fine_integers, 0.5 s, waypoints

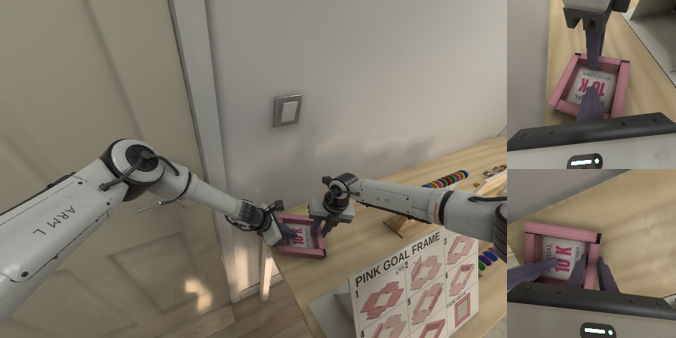R 584 -153 19, 9 5 -99, 6 -100 -5, 27. L 560 -61 19, 31 -62 -72, -89 -45 0, 0. Base. Camera 153 15 611, 79 13 -60, 17 -99 0
58384,-15328,1905,-30851,-853,-1459,2694,56045,-6115,1950,22061,-13666,8992,0,0,0,0

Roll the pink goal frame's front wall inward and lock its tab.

58411,-15287,1572,-30950,-872,-1345,1656,55963,-5953,791,22242,-13704,8805,0,1,0,0
